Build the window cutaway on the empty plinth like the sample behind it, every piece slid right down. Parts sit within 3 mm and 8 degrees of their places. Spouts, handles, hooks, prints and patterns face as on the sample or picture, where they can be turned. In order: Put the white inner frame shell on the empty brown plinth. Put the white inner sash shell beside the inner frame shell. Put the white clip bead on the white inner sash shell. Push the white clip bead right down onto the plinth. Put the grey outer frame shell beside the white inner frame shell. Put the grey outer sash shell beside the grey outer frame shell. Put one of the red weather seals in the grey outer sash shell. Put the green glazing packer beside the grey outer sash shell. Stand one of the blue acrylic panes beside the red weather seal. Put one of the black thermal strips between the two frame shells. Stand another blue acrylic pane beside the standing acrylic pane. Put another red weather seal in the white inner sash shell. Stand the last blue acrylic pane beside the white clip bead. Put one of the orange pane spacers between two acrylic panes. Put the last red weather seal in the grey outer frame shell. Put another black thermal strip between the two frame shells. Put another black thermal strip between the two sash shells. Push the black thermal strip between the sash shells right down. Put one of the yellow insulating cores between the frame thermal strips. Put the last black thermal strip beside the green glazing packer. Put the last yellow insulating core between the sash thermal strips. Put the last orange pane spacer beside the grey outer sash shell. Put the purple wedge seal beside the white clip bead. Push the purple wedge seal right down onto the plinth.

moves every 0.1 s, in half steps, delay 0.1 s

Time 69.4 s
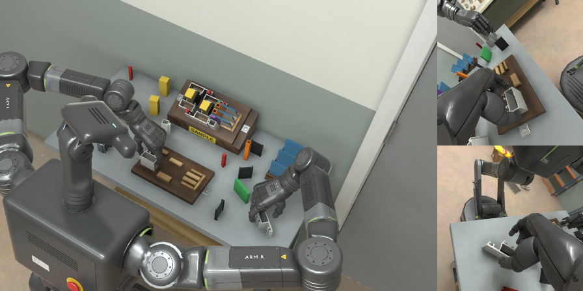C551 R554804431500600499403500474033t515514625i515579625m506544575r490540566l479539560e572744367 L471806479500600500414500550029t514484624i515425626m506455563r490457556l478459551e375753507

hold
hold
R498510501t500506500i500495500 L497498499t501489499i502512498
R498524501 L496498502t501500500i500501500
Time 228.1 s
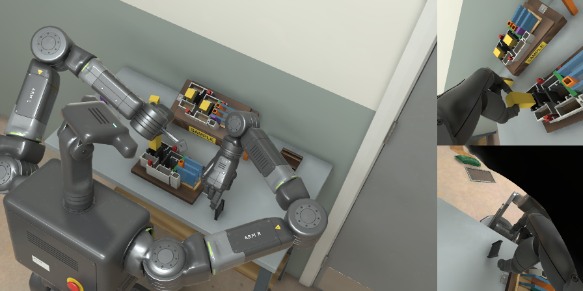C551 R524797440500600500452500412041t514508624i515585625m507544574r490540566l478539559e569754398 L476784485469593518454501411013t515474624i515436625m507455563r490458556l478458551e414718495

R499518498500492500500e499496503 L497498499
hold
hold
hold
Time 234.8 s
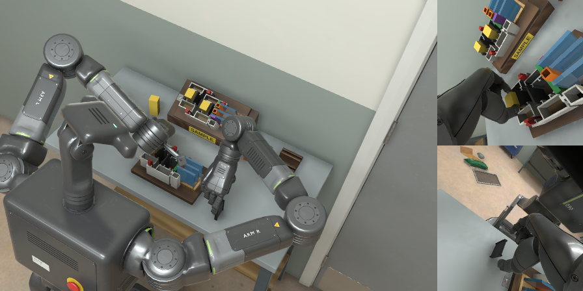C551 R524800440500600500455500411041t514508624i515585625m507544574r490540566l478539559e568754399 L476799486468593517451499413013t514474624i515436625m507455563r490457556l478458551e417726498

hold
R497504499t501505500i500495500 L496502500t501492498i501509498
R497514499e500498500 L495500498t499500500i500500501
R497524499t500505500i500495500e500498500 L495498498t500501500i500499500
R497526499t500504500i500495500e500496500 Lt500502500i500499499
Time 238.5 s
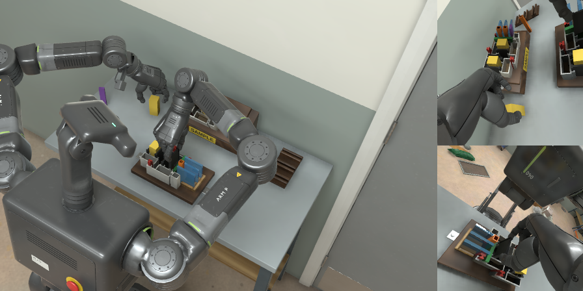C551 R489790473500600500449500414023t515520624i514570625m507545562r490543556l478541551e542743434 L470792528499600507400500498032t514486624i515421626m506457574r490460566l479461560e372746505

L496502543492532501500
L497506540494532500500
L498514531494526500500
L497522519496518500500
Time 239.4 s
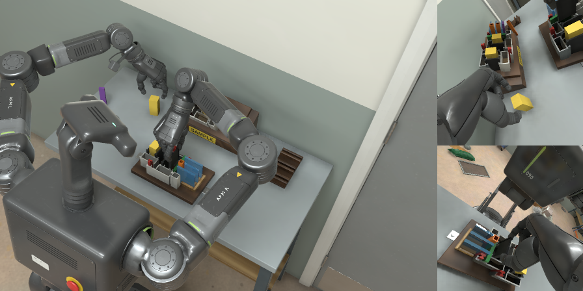C551 R490790473499600500449500414023t514520624i514570625m507545562r490543556l478541551e542743434 L469796537500600500403500522032t514486624i515421626m506457574r490460566l479461560e379753507

hold
hold
R502500495 L503496497
hold
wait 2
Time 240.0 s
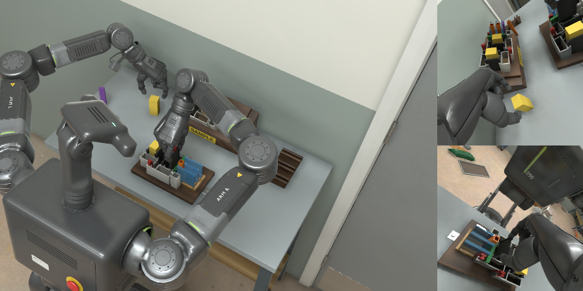C551 R490790473499600500449500414023t514520624i514570625m507545562r490543556l478541551e542743434 L469796537500600500403500522032t514486624i515421626m506457574r490460566l479461560e380752507

R501500497
R503502497499498498500
R503506497
R501508497
R501506497
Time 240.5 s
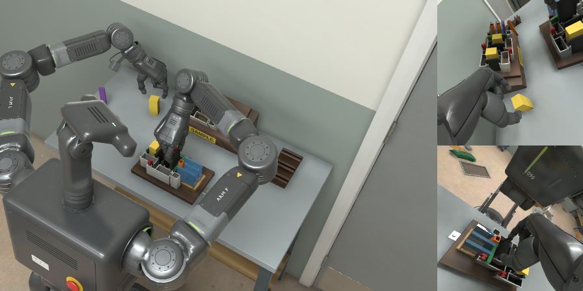C551 R490791472500600499450500413023t514520624i514570625m507545562r490543556l478541551e542744434 L469796537500600500403500522032t514486624i515421626m506457574r490460566l479461560e380752507

hold
hold
R501502497499502498500
R501506497
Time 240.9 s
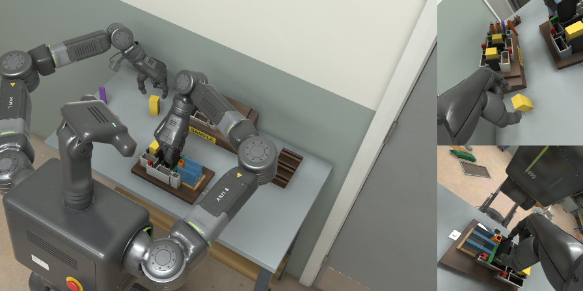C551 R490792472500600499450500413023t514520624i514570625m507545562r490543556l478541551e542744434 L469796537500600500402500522032t514486624i515421626m506457574r490460566l479461560e380752507

R499516498
R499524498
R500532496
R500534496e500514504 L503498497
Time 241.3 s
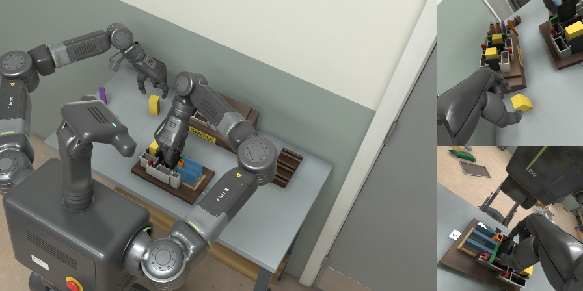C551 R490795473501600499449500414023t514520624i514570625m507545562r490543556l478541551e542747434 L469796537500600500402500522032t514486624i515421626m506457574r490460566l479461560e380752507

R501534497
R501532497
R501522497
hold
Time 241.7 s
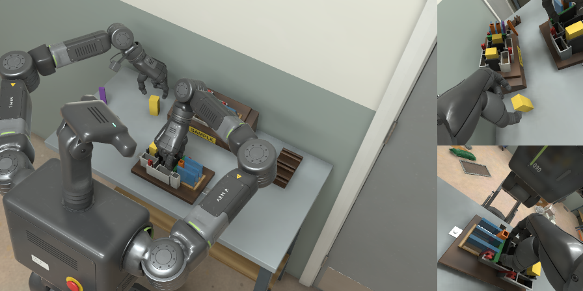C551 R490801472501600499450500414023t514520624i514570625m507545562r490543556l478541551e543749435 L470796537500600500403500522032t514486624i515421626m506457574r490460566l479461560e380753507

hold
R501500497t502520496i504481495 L499510498t500497500i500503500e500500500
R502498499t500507499i501494499 L499522498t500494500i500505500e500504500
R503498501t500499500i500501500 L501532497i500506500
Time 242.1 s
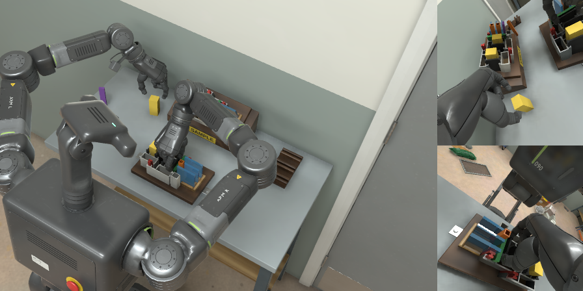C551 R490801472501600499449500414023t514520624i515570625m507545562r490543556l478541551e543749435 L469797537500600500402500522030t515485624i515422626m506457574r490460566l479461560e380753507

R503498501t500499500i499501500 L501528497i500506500
R502492499t500498500i499501500 L500520496t500496500i500506500
R501484497t500497500i500501500 Li500506500
R501472497t500495500i500504500m500499502r500499501l500499501 Lt500497501i500506500
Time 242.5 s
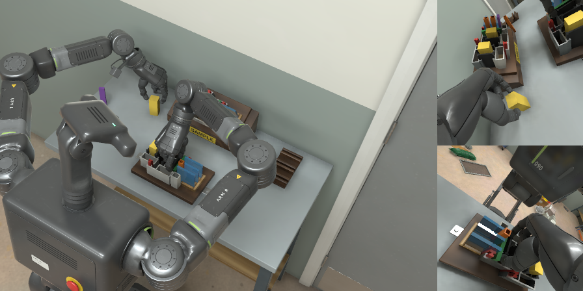C551 R490801473501600499450500414026t513518624i514574625m507545562r490543556l478541551e542748435 L470802537500600500403500522021t515479624i515430626m506457574r490460566l479461560e379755507

R501466497t501497500i501505500m500499506r500499502l501498503 Lt500496500i500506500
R501474497r500498506l501498505 Lt500496500i500506500
Rm500500506r500499504 Lt500494500i500506500
Rt501500500m500500506r500497504 Lt501496499i501505498
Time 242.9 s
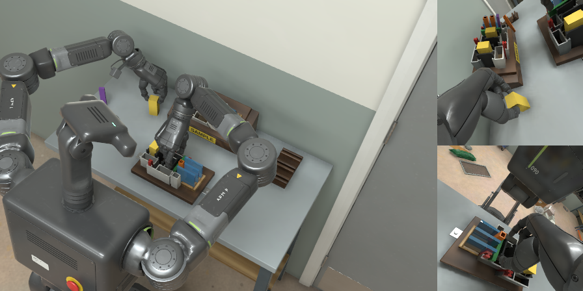C551 R491796473501600499449500414032t514515624i515579625m507544568r490541560l479539555e542747434 L470802537500600500403500522015t515476625i515435626m506457574r490460566l479461560e379755507

Rm500500505r500498503l500500502 Lt501490497i502511496m500500498r500500498l500500498
Rr500499503 Lt502483495i503516494m500500497r500500497
R504488498500506500500t500505500i500495500m499500502r500501504l500500503 L501486497500498500500t501482495i502517494r500500497l501500497
R509472501500516500500 L500466496500494500500i502516495m500500497r500500497
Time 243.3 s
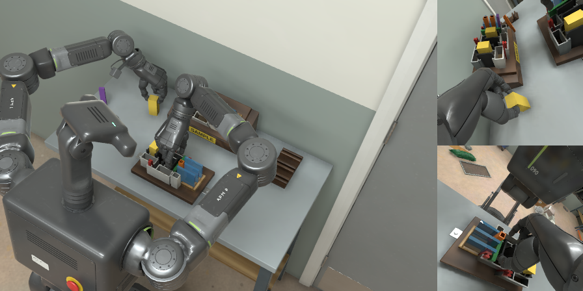C551 R491796473501600499449500414032t515515624i515579625m507544573r490539564l478539557e542746434 L470802537500600500402500522013t515475624i516437625m506456572r490460564l479461558e379754507

R522460506500528500500i500495500m500500501e515480483 L504446490500484500500m500500497r500500497l501499497
R536462509500536500500t500499500i500499500e521476476 L506434478500474500500m500500497r500500497
R546472511500538500500t500504499i500495499m500500499r500500499 L509434464502464499500t502483496m500500497r500500497l500500498
R551478514502540499500t500501500i500498500m499500500r499500500 L512438450502462499500m500500497r500499497l500500498
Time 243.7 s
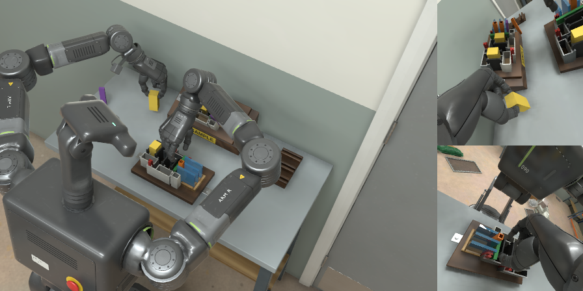C551 R495789475501600498434500425025t515519624i515574625m506544574r490540566l478539559e546742430 L470792535500600500400500510013t515475624i515437625m506456569r490460561l479460555e376748506

R552484516500540500500t500502500i500497500m499500500r499500500 L516450439500462500500e484452487
R553484517500540500500t501508499i501491499m500500498r500500498l501500498 L520456433500462500500m500500497r500499498l500499498
R553488517500540500500t500501500i500499500m501500500r501500500l501500500 L521464429500460500500
R554490517502540499500t500507499i500494499m501500499r500500499l500500499 L522470426500460500500
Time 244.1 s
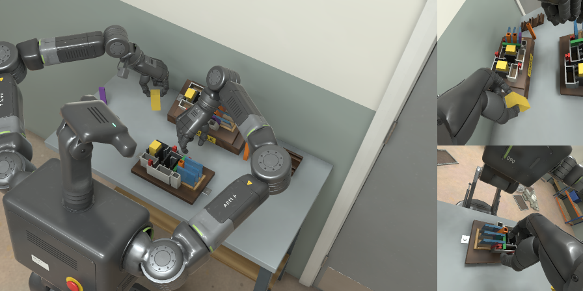C551 R505786478501600498416499446016t515524623i516567625m506543573r490540565l479539558e552743424 L474783523500600501401500484013t515475624i515437625m507456565r490459558l479460552e373739503

R554492517502540499500t499497501i499505501m500500502r500500501l500500501e521496472 L521476424498460501500m500499498r499499499l500499499
R554492517502540499500t500497501e519494473 L521480424498462501500
R552494516502540499500e518496475 L521484424500462500500
R553498517502540499500e517500478 L521488424500460500500r500499499
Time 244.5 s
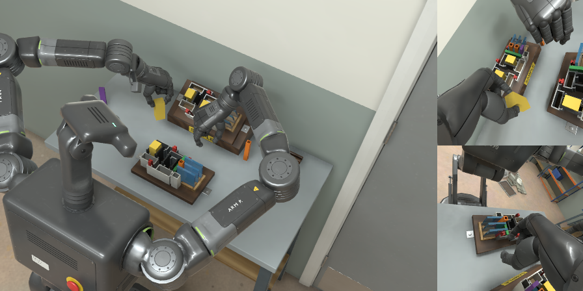C551 R516785482500600499404500471020t515523624i515571626m506543574r490540566l479539559e556742419 L478779509500600501409500459014t515475624i515437625m507455563r490458557l478459551e377730501

R553498517502538499500 L523490424499460498500
R553498517500540500500 L522492422499460498500
R552498516500540500500 L522496422500462500500e567446479
R553500517502540499500 L522498422500460500500
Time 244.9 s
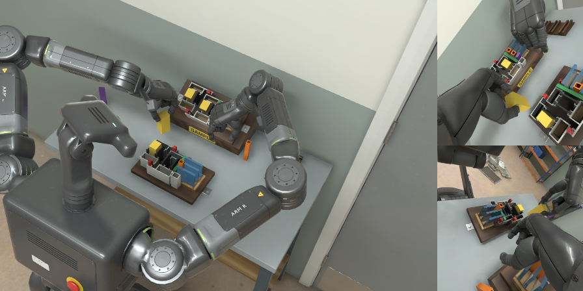C551 R526785486500600499400500497021t515522624i515572626m506543574r490540566l479539559e559742415 L482777494500600501423501436014t515475624i515437625m507455563r490458556l478459551e388720498

R553502517502538499500 L520506423500460500500
R553504517502540499500 L518510423500460500500
R551508518502540499500 L515520436500466500500
R549512519502540499500e509502481 L511530454498474501500
